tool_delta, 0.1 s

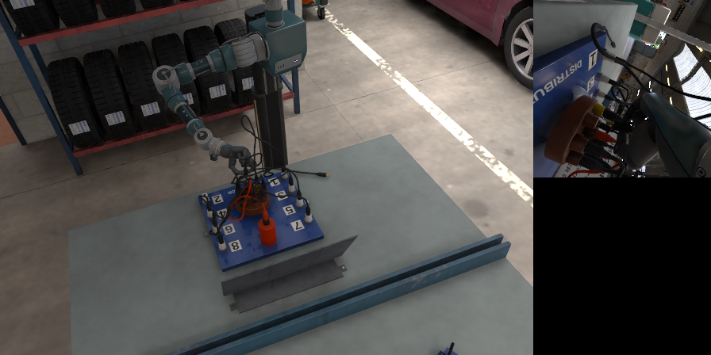R -180 1162 1276, 32 31 -89, 94 -2 33, 3, tips 16 34 106, 18 58 108, 6 45 63, -10 43 56, -22 42 51. Base. Camera 1283, -6 68 73, 100 9 0

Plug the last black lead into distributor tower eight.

R499500513500500500497t503515490i504483489m500500500r500500500l501500501 B500500500
